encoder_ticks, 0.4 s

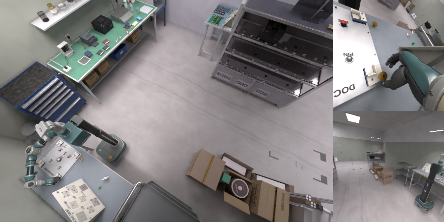R joints 75 19 -83 65 113 -86 -93, 534 22 915, 1 1 -100, -72 70 0, 47, tips 15 14 125, 24 77 125, 7 76 125, -10 40 66, -22 39 60. Torso joints 723. Base. Camera -134 1008 2585, -36 -21 -91, -52 85 1
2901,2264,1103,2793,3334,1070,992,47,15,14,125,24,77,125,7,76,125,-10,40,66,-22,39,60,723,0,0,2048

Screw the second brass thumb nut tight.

2904,2292,1089,2831,3346,1081,1002,40,21,22,124,24,77,125,6,77,125,-10,40,65,-21,39,60,723,0,0,2048
